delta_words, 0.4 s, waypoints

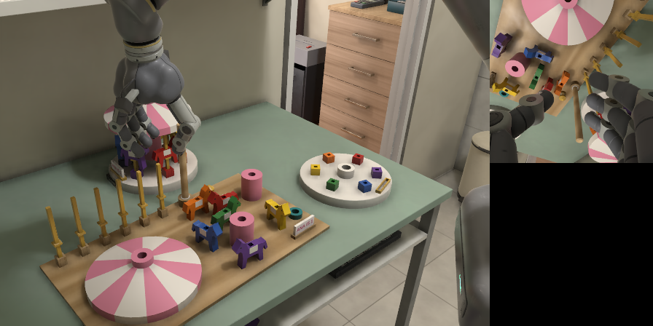R -152 393 762, 3 98 19, -95 -4 32, 43, tips 0 -35 176, 30 30 178, 0 30 178, -30 31 178. Base. Camera 635, 0 50 87, 100 -1 0

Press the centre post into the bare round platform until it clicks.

R left 17 down 24 away 84 tipaway 2 cw 13 tipleft 3 close 1t500501500i500501500m500501500r500501500
